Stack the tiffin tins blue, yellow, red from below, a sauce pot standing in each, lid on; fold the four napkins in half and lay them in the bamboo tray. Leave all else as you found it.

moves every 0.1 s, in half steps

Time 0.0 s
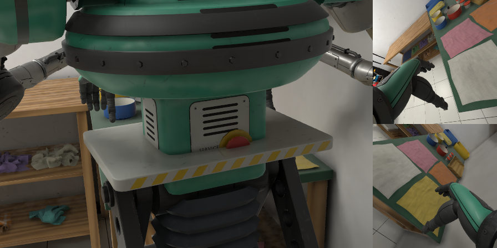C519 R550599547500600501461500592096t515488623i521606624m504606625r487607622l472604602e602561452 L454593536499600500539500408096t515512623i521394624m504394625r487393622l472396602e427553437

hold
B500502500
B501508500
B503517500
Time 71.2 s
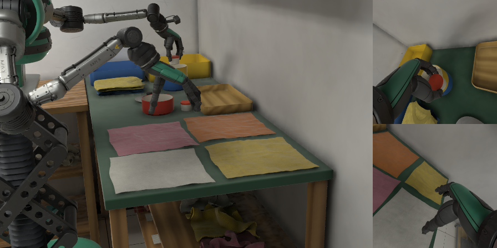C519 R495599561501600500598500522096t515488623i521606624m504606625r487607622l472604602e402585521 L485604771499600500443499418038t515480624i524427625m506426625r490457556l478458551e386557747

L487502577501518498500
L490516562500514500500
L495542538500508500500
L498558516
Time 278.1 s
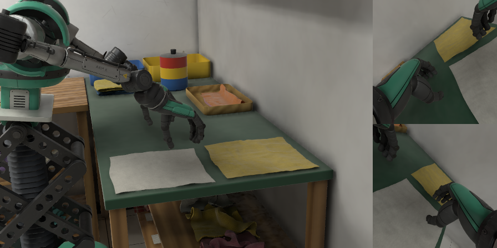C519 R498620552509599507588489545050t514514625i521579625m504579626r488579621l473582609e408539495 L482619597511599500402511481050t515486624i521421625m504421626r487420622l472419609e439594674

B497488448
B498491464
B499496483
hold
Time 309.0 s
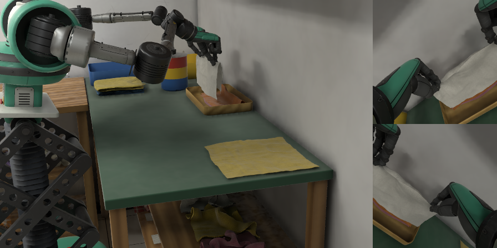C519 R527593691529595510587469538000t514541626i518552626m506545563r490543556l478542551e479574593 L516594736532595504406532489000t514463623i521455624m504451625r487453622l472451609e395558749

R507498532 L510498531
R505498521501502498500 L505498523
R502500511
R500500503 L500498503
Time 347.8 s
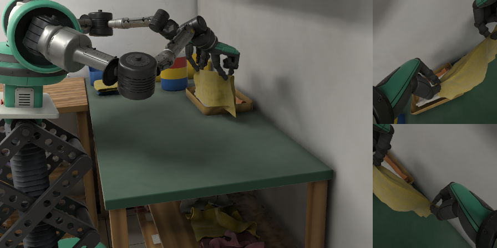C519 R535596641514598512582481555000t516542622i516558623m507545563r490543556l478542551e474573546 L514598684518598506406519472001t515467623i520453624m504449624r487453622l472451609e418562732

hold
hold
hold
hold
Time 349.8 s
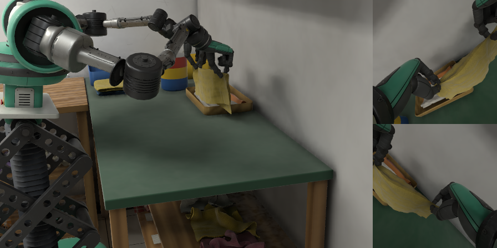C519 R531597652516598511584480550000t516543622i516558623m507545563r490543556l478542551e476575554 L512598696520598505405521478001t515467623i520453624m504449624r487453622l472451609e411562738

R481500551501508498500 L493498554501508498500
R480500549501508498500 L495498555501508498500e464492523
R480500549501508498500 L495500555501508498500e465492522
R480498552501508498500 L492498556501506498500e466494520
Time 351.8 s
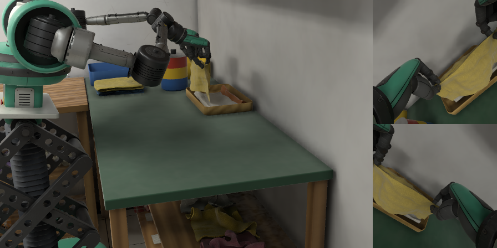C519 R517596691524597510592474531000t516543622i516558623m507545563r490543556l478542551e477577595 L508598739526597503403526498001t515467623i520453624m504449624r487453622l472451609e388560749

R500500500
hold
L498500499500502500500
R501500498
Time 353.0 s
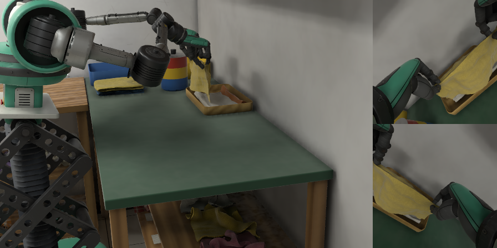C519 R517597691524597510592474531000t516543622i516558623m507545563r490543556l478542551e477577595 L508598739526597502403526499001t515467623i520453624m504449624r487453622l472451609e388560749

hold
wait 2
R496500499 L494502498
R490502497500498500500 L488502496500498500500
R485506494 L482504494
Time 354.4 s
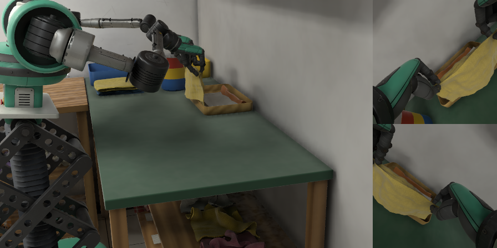C519 R512604689523597510591475533000t516543622i516558623m507545563r490543556l478542551e477581592 L502604737527596504404527497001t515467623i520453624m504449624r487453622l472451609e383561750

R519516504502500497500 L519518504500500497500
R521516505502500497500 L519516504501500496500
R521516505501500496500 L519516504
R521516505 L521516505502500497500
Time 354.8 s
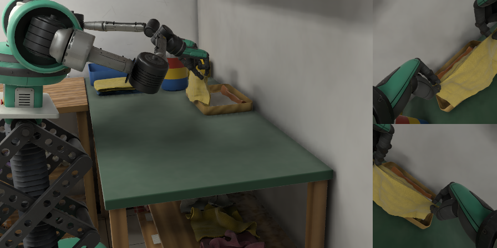C519 R516607690526596511590472533000t516543622i516558623m507545563r490543556l478542551e476582592 L506608738528596504404529497001t515467623i520453624m504449624r487453622l472451609e386563749

R521516505 L521516505501500496500
R521516505502500497500 L523514506
R521514505 L523514506502500497500
R521516505501500496500 L522516503502500497500
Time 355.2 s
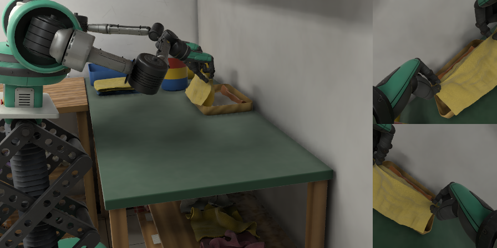C519 R521610692527596511590470532000t516543622i516558623m507545563r490543556l478542551e476582593 L511611739531595504405531497001t515467623i520453624m504449624r487453622l472451609e390565748

R521516505 L519516504
R519516504502500497500 L521516505500500497500
R521514505502500497500 L521514505501500496500
R521516505e501496506 L521516505
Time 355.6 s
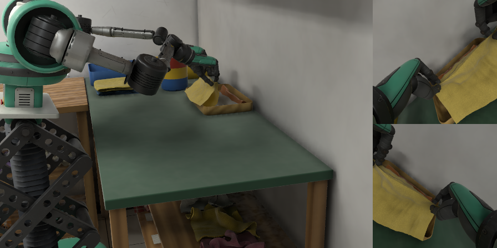C519 R525614693529595512589468532000t516543622i516558623m507545563r490543556l478542551e475583594 L516615740532594505405533498001t515467623i520453624m504449624r487453622l472451609e394567746

R521516505500500497500 L521516505
R521514505 L521518505500498497500
R519516504502500497500 L521516505501500496500
R519518504502500497500 L518516506502500497500
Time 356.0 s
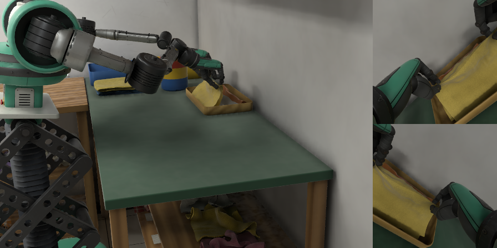C519 R530617694531594512589467532000t516543622i516558623m507545563r490543556l478542551e475583596 L520619741534594505406534497001t515467623i520453624m504449624r487453622l472451609e398569744

R519518504 L518516506502500497500
R519516504501500496500 L519516504
R518516506 L521518505501500496500e521502488
R519518504 L521518505
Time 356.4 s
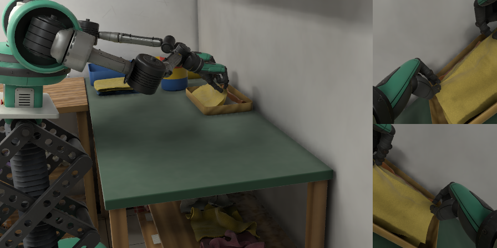C519 R534621695533594513588465532000t516543622i516558623m507545563r490543556l478542551e474583597 L524622742536593506407536498001t515467623i520453624m504449624r487453622l472451609e402571742

R521518505502500497500 L520516507501500496500
R519518504 L519516504
R519516504501500496500 L519516504502500497500
R521516505 L521516505
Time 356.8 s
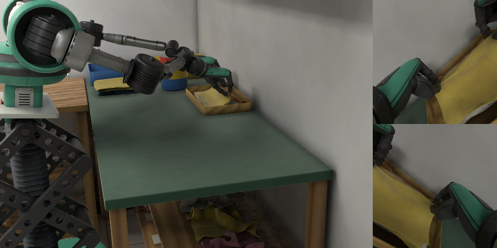C519 R538625696535593513587463532000t516543622i516558623m507545563r490543556l478542551e473584600 L529626743538592506408538498001t515467623i520453624m504449624r487453622l472451609e406572739

R521516505502500497500 L521518505501498496500
R518512506502500497500 L518514506
R516512502 L515510506501500498500
R512508504 L513506502
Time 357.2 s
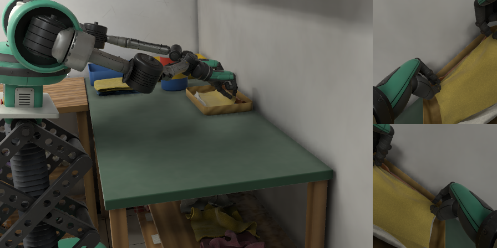C519 R542628697536592514586461532000t516543622i516558623m507545563r490543556l478542551e471584603 L533629744540591507408540498001t515467623i520453624m504449624r487453622l472451609e410573735

R508504503501500498500 L509504501
L504502501
R501500498
hold
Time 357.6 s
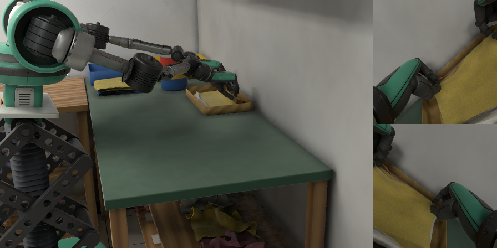C519 R543629697537592515586460532000t516543622i516558623m507545563r490543556l478542551e471584604 L534630745540591507408540498001t515467623i520453624m504449624r487453622l472451609e412573734

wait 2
R498498499 Li500505498
L500498500t500496499i500499500m500496500r500495501l499495501
R496496499 L500496500t500502500i501487502m500489501r499487501l499488501
R494496498 L500494500t500506501i500484501m500486501r500483501l500482500
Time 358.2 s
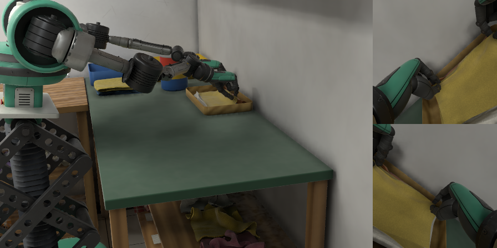C519 R543628697537592514586460531000t516543622i516558623m507545563r490543556l478542551e471584603 L534629745540591507408540498004t515467623i521452625m504445624r487448622l471446610e412573734

R494496498498500499500t499497501i500501501m500500502r500499502l500499501 Lt500507501i500482501m500488501r500482501
R496496499t499488502i499507502m499499507r500498506l501498505 L498496499i500487499r501490499l501493499
R496496499t499482502i499511502m499499506r500499506l500499506 L497496500i500493500m500497500l501495499
R496496499i499510501m499499508r500498508l501498507 L499496502
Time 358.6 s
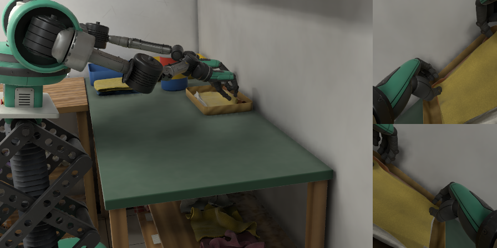C519 R542628697538592514586460532006t515533624i515564625m506544568r490542560l478540555e471584603 L534629745540591507408540498025t515474624i521433625m504433625r487432622l472432609e412573734

R496498499t500491501m500500505 L500496500498500499500
R496496499500502500500m500499504 L501494498t500502500i500498500m500498500r500498500l500497500
R497488498m500500502 L498490499500502500500t500502500
R498480499t500498500i500501500 L496480499t500503500i500497500m500497500r500498500
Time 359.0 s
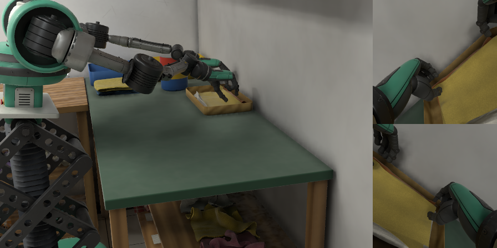C519 R541627697538592513586460531018t515524625i515570625m506543574r490540566l479539559e471584602 L534628745540591507409541498029t515475624i521431625m504431625r487430622l472428609e411573735

R500470500499502502500t500499500 L494470498499502502500r500498500l500498500
R497462500500504503500t500498500i500502500e510482500 L494464498499502502500t500503500i500498500m500497500r500498500l500498500
R493458500499502504500 L491462496499502504500i500498500r500498500l500498500
R489464495t500498500i500503500 L485464497499502504500t500503500i500498500m500498500r500498500l500498500
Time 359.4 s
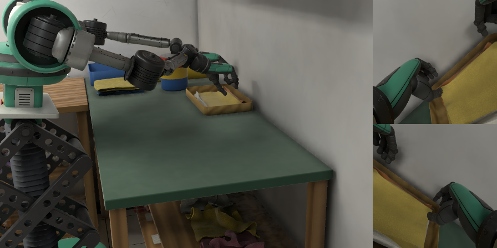C519 R541620697536592513587462530020t515522625i515572625m506543574r490540566l479539559e473581602 L532621744539592506408539499035t515478624i521428625m504428625r487428622l472426609e409570737

R483466493498500506500t500498500i500502500 L479466492498502506500r500498500
R476470493497500508500t500498500i500502500 L471470492497500508500t500502500i500498500m500498500r500498500l500497500
R471472492499500509500t500498500 L471470489499500509500t500502500r500498500l500498500
R473472490499498509500t500497500i500502500 L470474491499500509500t500502500i500497500m500497500r500498500l500498500
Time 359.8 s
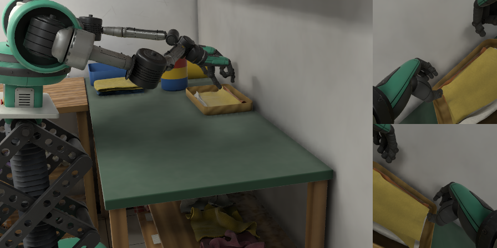C519 R536614695532594512589466530024t515520625i515574625m506543574r490540566l479539559e475580599 L527615743534594505406534499039t515480624i521426626m504426625r487425622l472423609e405566741

R473472490496498509500 L470474491499498509500i500498500m500498500e478476517
R473472490496498509500t500498500i499502500 L470472491497498510500t500503500i500498500m500498500r500498500l500498500
R473472490499498509500t500498500 L469472488496498509500
R473474490499500509500t500498500i500502500 L469474488497500508500t500503500i500498500m500498500r500497500l500497500
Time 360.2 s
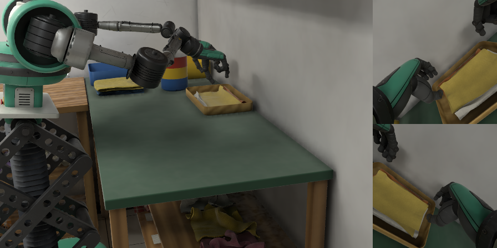C519 R530608693526596511591472532027t515518625i515576625m506543574r490540566l479539559e476579596 L521609741528596503404528497044t515483624i521424626m504424625r487423622l472421609e400562744

R476476493497500508500t500498500i500502500 L474476491499500509500
R480478493498498506500t500498500i500502500 L479478492t500502500i500498500m500498500r500498500l500498500
R485484494498498506500t500498500i500502500 L482484494498500506500i500498500m500498500
R488490496 L486490495r500499500l500499500
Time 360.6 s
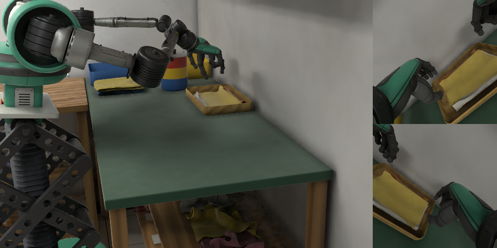C519 R526604691521597509592477533030t514515625i515578625m506543574r490540566l479539559e477578595 L516605739524597503403524497048t515485624i521422626m504421625r487421622l472419609e397560746

R493494500 L494492498
hold
R500498500
hold
hold
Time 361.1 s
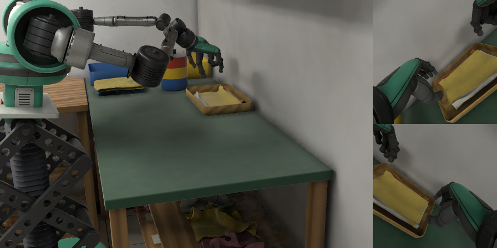C519 R525603691520597509592478533032t514515625i515579625m506543574r490540566l479539559e477577595 L515605739523597502403523497049t515485624i521421626m504421625r487420622l472418609e397559746

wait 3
L500500497
hold
hold
L500498500
L502500501500498500500t500497500i500502500m500501500r500501500l500501500
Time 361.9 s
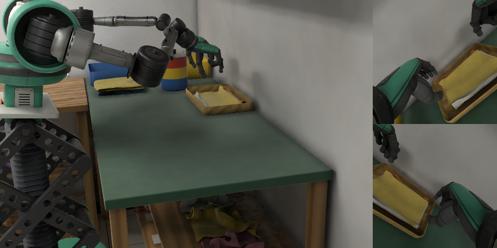C519 R525603691520597509592478533032t514515625i515579625m506543574r490540566l479539559e477577595 L515605739523597502403523497049t515485624i521421626m504421625r487420622l472418609e397559746

L506506502500498497500t501492500i500504500m500502500
L509514504501496496500t500496500i500505500m500505500r500505500l500505500
L515520506499496494500t500497500i500502500m500502500
L517522507500496493500i500502500m500502500r500502500l500503500
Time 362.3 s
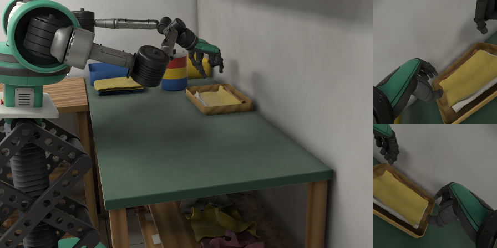C519 R525603691520597509592478533032t514515625i515579625m506543574r490540566l479539559e477577595 L518608740526597502404526495040t515480624i521425626m504424625r487425622l472423609e398561746

L517524507500494493500t500501500m500502500r500504500l500504500
L517522507500494493500t500497500i500503500r500506500l500505500
L520524507500494493500t500499500m500502500r500502500l501503500
L520522507500494493500t500494500i500506500m500505500r500505500l501506500
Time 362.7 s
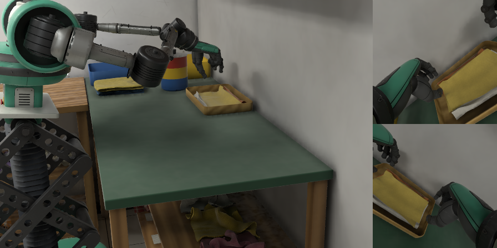C519 R525603691520597509592478533032t514515625i515579625m506543574r490540566l479539559e477577595 L522613741531595504405531491036t515479624i521428626m504426625r487429622l472427609e400564744

L517524507500496493500t500496500i500506500m500505500r500506500
L517522507500496493500t500491500i500506500m500510500l500505500
L517524507500496493500t500496500i500506500m500505500r500506500l500505500
L517524507500496493500t500497500i500506500m500505500r500505500l500505500
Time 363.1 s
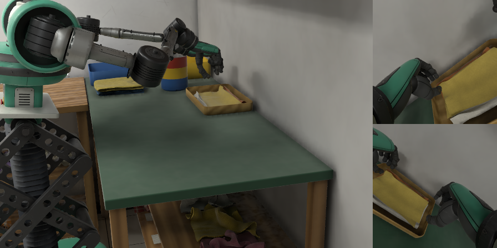C519 R525603691520597509592478533032t514515625i515579625m506543574r490540566l479539559e477577595 L526618743535594505407535488021t515472624i521436626m504435625r487436622l473434609e403567742

L517526507503498492500t500497500i500505500m500505500
L515524506502498494500t500496500l500503500
L514520505502500494500i500502500r500501500
L509516504501500496500t500499500i500502500r500501500
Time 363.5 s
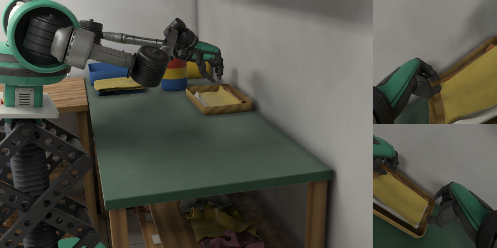C519 R525603691520597509592478533032t514515625i515579625m506543574r490540566l479539559e477577595 L529622744539592506409539488013t515468624i521440626m504440625r487439622l473438609e405571740

L508512503t500496499i500504499m500502499
L506506502501500498500t500498500i500500499m500501500
L503502500501500498500t500498500i500501500m500501500
Lt500495498i500502499m500501499
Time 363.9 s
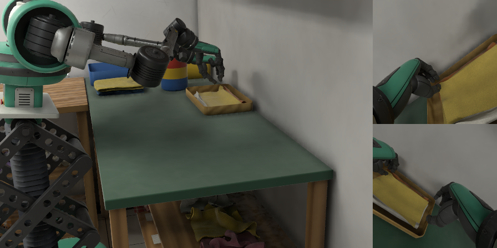C519 R525603691520597509592478533032t514515625i515579625m506543574r490540566l479539559e477577595 L530624744540591506409540488009t515466624i521442625m504441625r487440622l473438609e406572739

Lt499500500i500499500m500499500
Lm500499500
L500502500
L502504501t500501501
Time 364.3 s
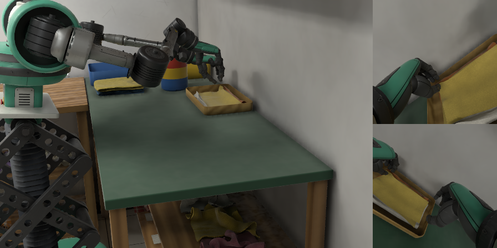C519 R525603691520597509592478533032t514515625i515579625m506543574r490540566l479539559e477577595 L530624744540591507409541488010t515466624i521441625m504440625r487440622l473438609e406572738

L504508501
L506510502
L504510501
L504508501
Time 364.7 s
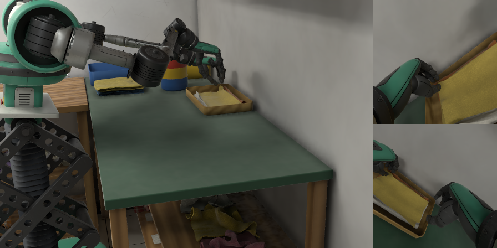C519 R525603691520597509592478533032t514515625i515579625m506543574r490540566l479539559e477577595 L531626745540591507409541488010t515466625i521441625m504440625r487440622l473438609e408573737

L504510501
L506510502e509498494
L506510502e509498494
L507508500e509500494
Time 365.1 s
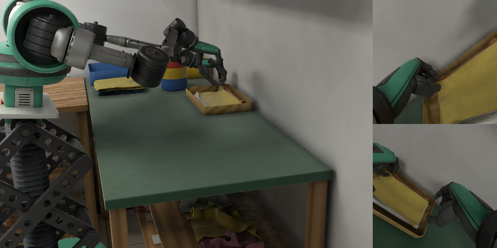C519 R525603691520597509592478533032t514515625i515579625m506543574r490540566l479539559e477578595 L532628745540591506409541488010t515466625i521441625m504440625r487440622l473438609e409573736

Re504494498 L504508501e507502493
L504508501e506502495
L504508501e507502493
L506510502e509502491
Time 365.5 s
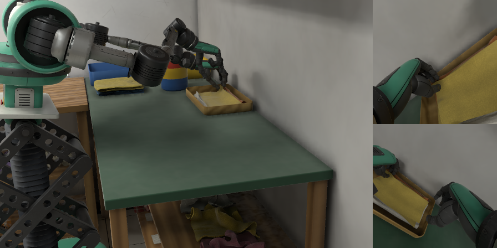C519 R525603691520597509592478533032t514515625i515579625m506543574r490540566l479539559e477577595 L533630745540591507409541488010t515466625i521441625m504440625r487440622l473438609e411573735

L506508502e509502491
L504510501e507502493
L503510500e506502495
L503510500e505502493
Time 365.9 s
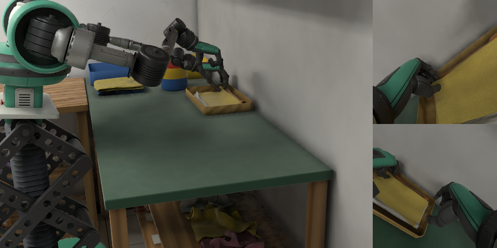C519 R525603691520597509592478533032t514515625i515579625m506543574r490540566l479539559e477577595 L534632746540591507409541488010t515466625i521441625m504440625r487440622l473438609e413574733

L502510501e505504493
L502510501e505504493
L502510501e505504493
L501510498e505504493
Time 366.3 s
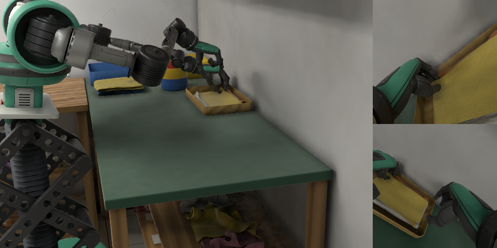C519 R525603691520597509592478533032t514515625i515579625m506543574r490540566l479539559e477577595 L535635746540591507409541488010t515466625i521441625m504440625r487440622l473438609e414574732

L500510500e503502495
Le501502498
hold
L500500500t500502500
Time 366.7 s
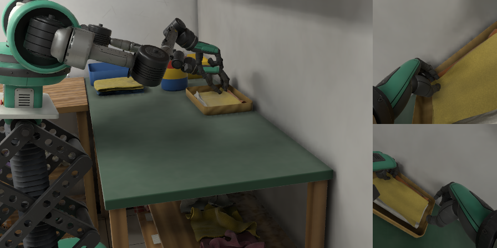C519 R525603691520597509592478533032t514515625i515579625m506543574r490540566l479539559e477577595 L535635746540591507409541488009t515464624i521441625m504440625r487440622l473438609e414575732

hold
Lt500503500
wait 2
Lt501503501
L501498498t501499500r500505500l500504500
L501494498t501494499i500502500m500501500l500505500
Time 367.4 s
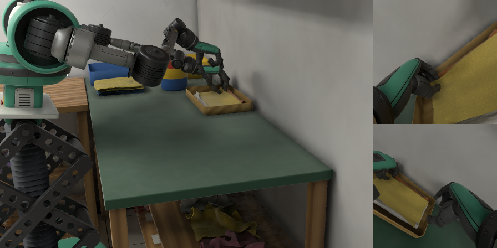C519 R525603691520597509592478533032t514515625i515579625m506543574r490540566l479539559e477577595 L535635746540591507409540488010t515465624i521441625m504440625r487441622l472439609e414575732

L501490498500500497500t501492498i500504499m500502500
Lt501493498m500502499
L504492501t500497499r500502500l500502500
L512484501t500501500m500501500
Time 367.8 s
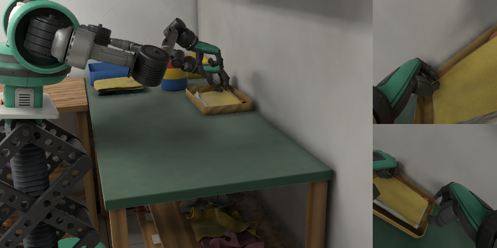C519 R525603691520597509592478533032t514515625i515579625m506543574r490540566l479539559e477577595 L535634746541591506410541488000t516458622i521444624m504442624r487445622l472443609e414575732

L513476502t499502501i500500501r500501500l500501500
L506470502t499504502i500498501m500499501r500497500l500497500
L500468500t499508502i500495501m500496501r500493500l500493500
L496466499t500508501i500495500m500495500r500492500l500493500
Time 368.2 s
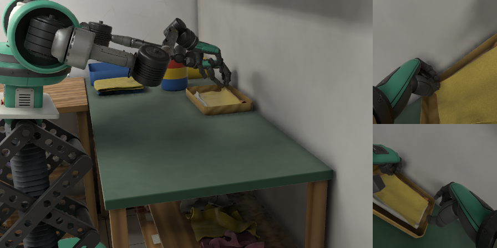C519 R525603691520597509592478533032t514515625i515579625m506543574r490540566l479539559e477577595 L537628746541591506410542488006t515463624i521442625m504441625r487443622l472441609e415572732

L491470496t500507500i500495500m500496500r500493500l500493500
L485472497500500503500t500505500i500496500m500497500r500495500l500495500
L480476493499502504500t500504500i500496500m500497500r500496500l500495500
L477476494498502506500t500503500m500497500r500497500
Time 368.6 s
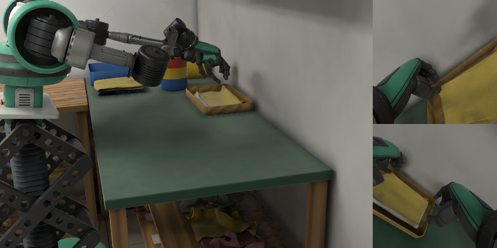C519 R525603691520597509592478533032t514515625i515579625m506543574r490540566l479539559e477577595 L534623745540592506409540488019t515470624i521436625m504436625r487435622l472434609e411570736

L477478491498500506500t500504500i500496500m500496500r500496500l500496500
L478476489498500506500e483480517
L477478491498500506500t500504500i500496500m500496500r500496500l500496500
L477478494498500506500
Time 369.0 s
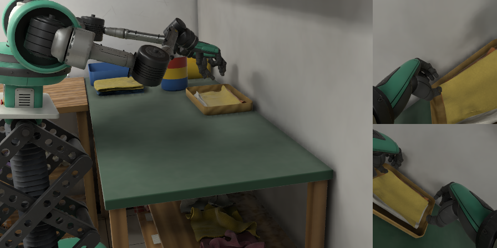C519 R525603691520597509592478533032t514515625i515579625m506543574r490540566l479539559e477577595 L530618743536593505408536488027t515474624i521432625m504432625r487431622l472429609e407566740

L477480491498500506500t500504500i500496500m500496500r500497500l500497500
L479478492498500506500l500498500
L477476491498500506500t500504500i500496500m500496500r500497500l500496500
L477476494500500507500i500498500
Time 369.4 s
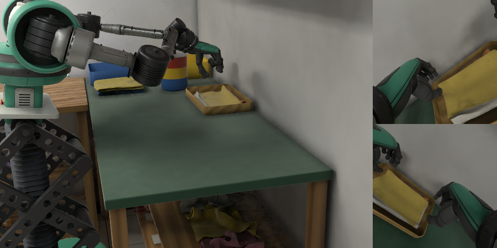C519 R525603691520597509592478533032t514515625i515579625m506543574r490540566l479539559e477577595 L525614742532595504406532487035t515478624i521428625m504428625r487428622l472426609e403564743

L477478491498502506500t500504500i500497500m500496500r500496500l500496500
L479478492498500506500m500498500
L477478491498500506500t500504500i500496500m500497500r500496500l500497500
L477476491498500506500
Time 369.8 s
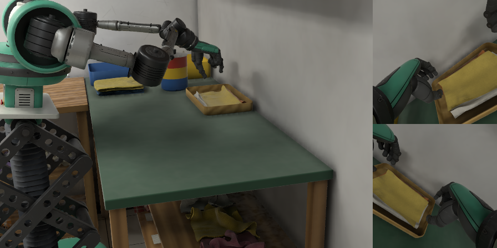C519 R525603691520597509592478533032t514515625i515579625m506543574r490540566l479539559e477577595 L520609740528596503405528487042t515482624i521425625m504424625r487424622l472422609e400561745

L479480492498500506500t500503500i500497500m500497500r500497500l500497500
L482482494499500504500
L485484494499502504500t501502500i500498500m500498500r500498500l500498500
L489488495
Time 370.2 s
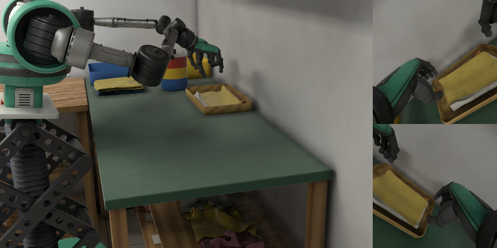C519 R525603691520597509592478533032t514515625i515579625m506543574r490540566l479539559e477577595 L516606739525597502404525487048t515484624i521422625m504422625r487421622l472419609e397559746

L492492497500500503500
hold
hold
L500500500
hold
